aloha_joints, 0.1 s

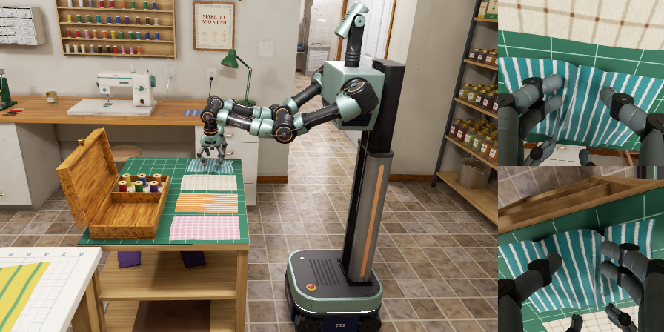R joints 50 -16 56 -3 -104 -156, 637 -62 901, 1 13 -99, -97 23 2, 38, tips 0 -28 146, 12 27 147, -12 27 147. L joints 55 -16 47 -2 -101 -164, 647 51 901, -1 -14 -99, 100 5 -2, 38, tips 0 28 146, 12 -27 147, -12 -27 147. Torso joints 699. Base. Camera 602 1663 1582, -7 -92 -40, -100 6 3
[0.955, -0.281, 0.820, -0.026, -1.771, -2.865, 0.30, 0.000, 0.028, 0.146, 0.012, -0.027, 0.147, -0.012, -0.027, 0.147, 0.868, -0.281, 0.981, -0.054, -1.824, -2.714, 0.30, 0.000, -0.028, 0.146, 0.012, 0.027, 0.147, -0.012, 0.027, 0.147, 0.699, 0.000, 0.000, 0.000]

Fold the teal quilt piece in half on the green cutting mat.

[0.968, -0.293, 0.778, -0.064, -1.752, -2.858, 0.30, 0.000, 0.028, 0.146, 0.012, -0.027, 0.147, -0.012, -0.027, 0.147, 0.869, -0.294, 0.961, -0.097, -1.813, -2.714, 0.30, 0.000, -0.028, 0.145, 0.012, 0.027, 0.147, -0.012, 0.027, 0.147, 0.699, 0.000, 0.000, 0.000]
